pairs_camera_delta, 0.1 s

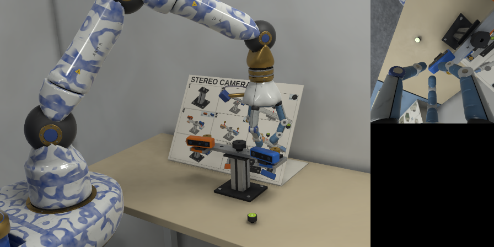R 193 37 1172, 8 95 31, 55 -30 78, 28, tips 0 -22 147, 19 11 146, -19 11 146. Base. Camera 603, -7 -95 -30

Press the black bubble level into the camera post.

position x=-29 y=+43 z=-31 rotation rx=+1.4 ry=+17.4 rz=+6.3 grip=+1 thumb thumb_x=+0 thumb_y=+0 thumb_z=+0 index index_x=+0 index_y=+0 index_z=+0 middle middle_x=+0 middle_y=-1 middle_z=+0 | base forward=+0 left=+0 turn_left=+0.0
